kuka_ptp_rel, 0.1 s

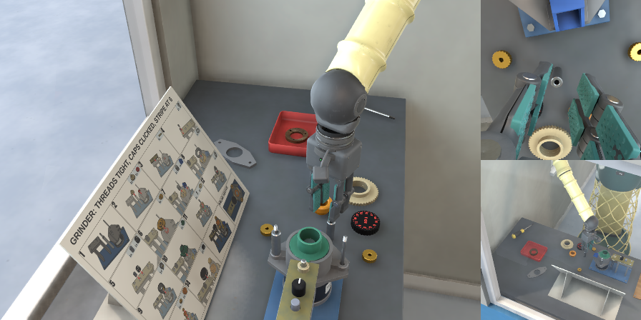R joints 115 23 42 95 -65 -53 0, 782 -100 107, 0 0 -100, 81 -59 0, 30. Torso joints 731. Base. Camera 845 585 760, 11 -77 -63, -99 -10 -5

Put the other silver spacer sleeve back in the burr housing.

PTP_REL {A1 -0.49, A2 0.10, A3 0.05, A4 -0.11, A5 -0.31, A6 0.03, A7 -0.75}
SET_torso({t1 1.2})
